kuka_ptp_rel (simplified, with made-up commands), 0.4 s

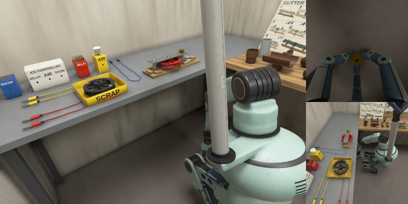R joints 18 108 50 23 13 -71, 332 -149 50, -5 3 -100, 85 52 -3, 25, tips 0 -20 145, 18 10 146, -18 10 145. Torso joints 24. Base. Camera -390 546 1180, 78 -32 -53, -42 -91 -8

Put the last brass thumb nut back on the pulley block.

PTP_REL {A1 0.02, A2 -0.18, A3 0.38, A4 0.70, A5 -0.27, A6 -0.73}
GRIP(10.0)
SET_base({forward -42.5, left 0.0, turn_left 0.10})
